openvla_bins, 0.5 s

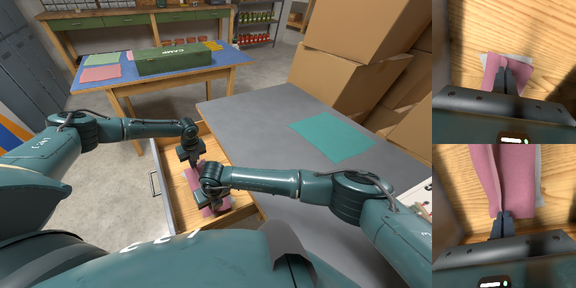R -16 217 592, -4 65 76, 89 -33 32, 2. L -99 91 722, 0 70 72, 88 -34 33, 2. Base. Head 18 46. Camera 1282, 0 -70 -72

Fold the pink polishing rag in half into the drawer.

129 140 141 128 128 128 0 129 141 141 128 128 128 0 128 128 128 128 128
